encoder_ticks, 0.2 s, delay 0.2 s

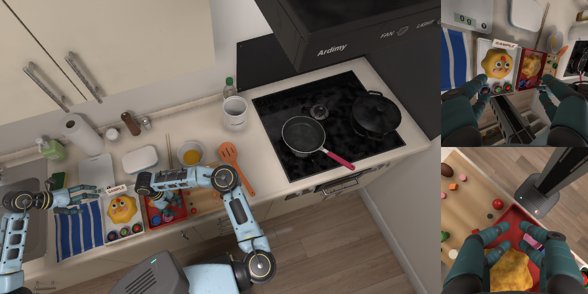R joints 94 4 -102 80 107 -96 -57, 392 7 959, -26 -23 -94, -67 74 0, 13, tips 18 -15 131, 19 15 131, -19 14 131, -19 -14 131. L joints 87 73 -70 94 -63 89 -55, 481 299 1110, 9 -52 -85, 15 -83 53, 86, tips 19 51 131, 19 -51 131, -19 -51 131, -19 51 131. Torso joints 720. Base. Camera 60 -159 2061, 44 -9 -89, -30 -95 -5
3114,2093,890,2962,3265,952,1395,13,18,-15,131,19,15,131,-19,14,131,-19,-14,131,3034,2875,1251,3118,1333,3061,1425,86,19,51,131,19,-51,131,-19,-51,131,-19,51,131,720,0,0,2048

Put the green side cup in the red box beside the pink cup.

3112,2299,872,2910,3373,965,1572,12,18,-14,131,19,15,131,-19,15,131,-19,-15,131,3033,2877,1251,3119,1333,3061,1424,87,19,52,131,19,-52,131,-19,-51,131,-19,51,131,720,0,0,2048
